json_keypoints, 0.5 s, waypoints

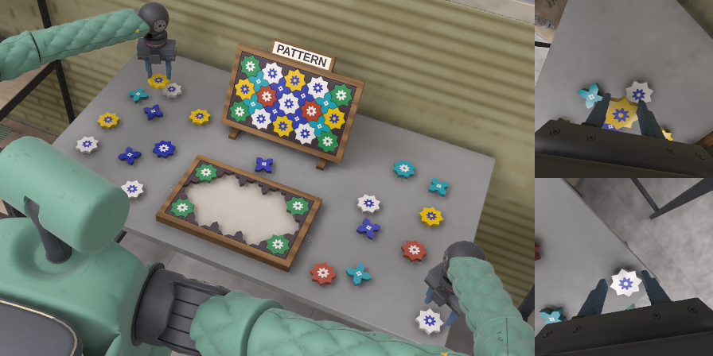R 399 -720 48, 0 0 -100, -63 -78 0, 59. L 945 204 73, 0 0 -100, 25 -97 0, 46. Base. Camera -447 -474 1384, 63 14 -76, 27 -96 4
{"right": {"points": [398.2, -719.6, 168.4, 423.4, -688.9, 48.5, 373.8, -750.3, 48.3]}, "left": {"points": [944.7, 203.6, 192.5, 953.5, 172.1, 72.4, 936.7, 236.1, 72.6]}, "base": [0.0, 0.0, 0.000]}

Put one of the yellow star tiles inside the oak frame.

{"right": {"points": [398.0, -719.5, 168.1, 423.2, -688.8, 48.2, 373.6, -750.2, 48.0]}, "left": {"points": [798.6, 75.6, 192.2, 802.0, 47.5, 72.1, 795.0, 104.0, 72.2]}}
